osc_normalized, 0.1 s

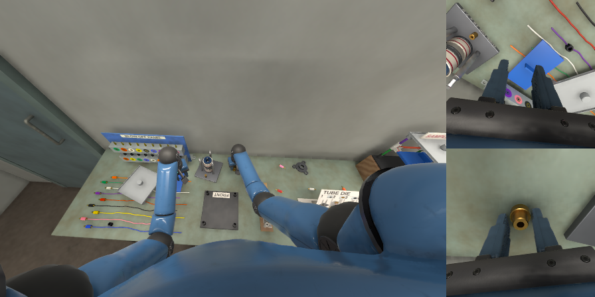R 564 -179 27, 10 0 -100, -2 100 0, 35. L 481 134 189, 9 -1 -100, -28 96 -4, 36. Base. Camera 102 -14 902, 58 -11 -81, -19 -98 0

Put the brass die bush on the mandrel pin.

[0.000, 0.000, 0.000, 0.000, 0.000, 0.000, 0.81, 0.000, 0.000, 0.000, 0.000, 0.000, 0.000, 0.23, 0.000, 0.000, 0.000]
